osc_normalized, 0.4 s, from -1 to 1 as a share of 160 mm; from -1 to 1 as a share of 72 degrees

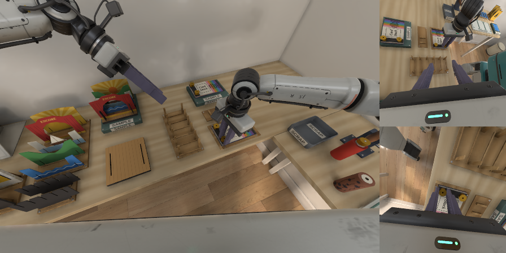R 424 -153 30, 0 0 -100, 90 44 0, 23. L 469 76 222, -15 -65 -74, -86 -29 42, 60. Base. Head -2 54. Camera 143 -3 503, 59 -2 -81, -4 -100 0

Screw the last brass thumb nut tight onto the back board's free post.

[0.002, -0.001, -0.002, 0.000, 0.000, -0.139, 0.41, 0.000, 0.000, 0.000, 0.000, 0.000, 0.000, 0.06, 0.000, 0.000, 0.000, 0.000, 0.000]
